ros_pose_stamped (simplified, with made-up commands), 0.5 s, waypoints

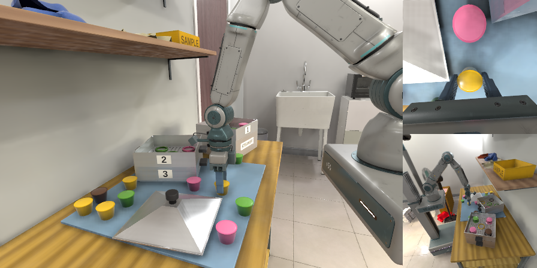R 466 -88 38, -1 0 -100, -8 -100 0, 47. Camera 402 543 382, 18 -95 -27, -98 -18 -4
pose: {position: {x: 0.4665, y: -0.0876, z: 0.0375}, orientation: {x: -0.999, y: 0.039, z: 0.007, w: 0.001}}
gripper: {position: 0.0474}

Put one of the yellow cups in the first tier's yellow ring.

pose: {position: {x: 0.4667, y: -0.0876, z: 0.0484}, orientation: {x: -0.999, y: 0.043, z: 0.007, w: 0.001}}
gripper: {position: 0.0431}
